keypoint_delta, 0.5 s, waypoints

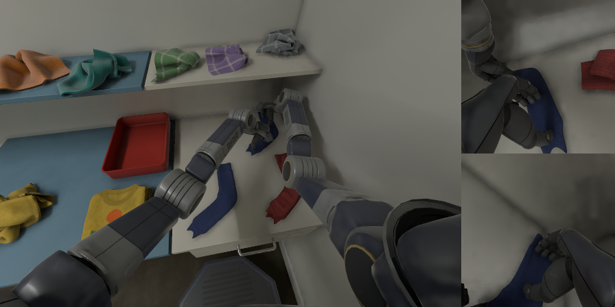R 177 589 664, -1 100 3, -22 -3 98, 59, tips 14 10 124, 21 84 126, 4 83 125, -13 84 122, -28 86 109. L 125 588 511, 1 100 1, -70 1 -72, 58, tips 15 -10 124, 21 -83 125, 4 -84 126, -12 -84 121, -27 -86 109. Base. Head -10 52. Camera 1365, 0 79 61, 100 0 0

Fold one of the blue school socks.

R500504500499499505501499496t501501500i500501499m500501499l500499500 L500504500497500497503500503t500500499i500500500m500500500l500500500 B500500500
